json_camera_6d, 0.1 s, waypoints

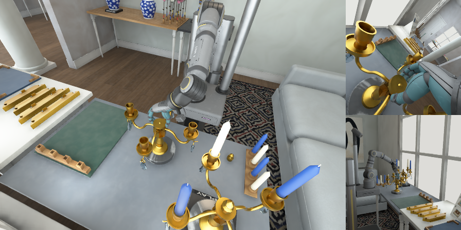R -52 29 633, -6 70 71, -94 -28 20, 45, tips 13 9 105, 20 67 105, 5 67 105. Base. Camera 656, 7 -71 -70
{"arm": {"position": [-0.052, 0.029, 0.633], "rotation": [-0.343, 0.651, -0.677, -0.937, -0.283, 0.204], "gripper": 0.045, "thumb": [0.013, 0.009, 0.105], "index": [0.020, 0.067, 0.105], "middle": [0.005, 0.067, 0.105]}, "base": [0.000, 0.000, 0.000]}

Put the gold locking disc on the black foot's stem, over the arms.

{"arm": {"position": [-0.052, 0.035, 0.639], "rotation": [-0.347, 0.641, -0.684, -0.935, -0.291, 0.201], "gripper": 0.030, "thumb": [0.013, 0.024, 0.103], "index": [0.020, 0.060, 0.104], "middle": [0.005, 0.060, 0.103]}, "base": [0.000, 0.000, 0.000]}
